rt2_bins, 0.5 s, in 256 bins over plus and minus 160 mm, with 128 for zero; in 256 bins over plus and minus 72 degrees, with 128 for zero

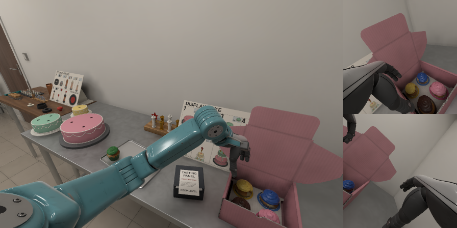R 496 -186 1035, 62 7 -78, 78 -2 62, 96, tips 15 -12 123, 21 105 124, 4 106 125. L 553 122 1068, 0 -29 -96, -100 7 -2, 72, tips 15 -3 125, 21 -90 126, 4 -90 125. Base. Head 39 28. Camera 119 57 1454, 69 56 -46, 63 -77 0

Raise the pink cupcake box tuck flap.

0 128 128 128 128 128 128 0 128 128 128 128 128 128 128 128 128 128 128 128 128 128 128 65 128 128 128 128 128 128 128 128 128 138 112 143 128 128
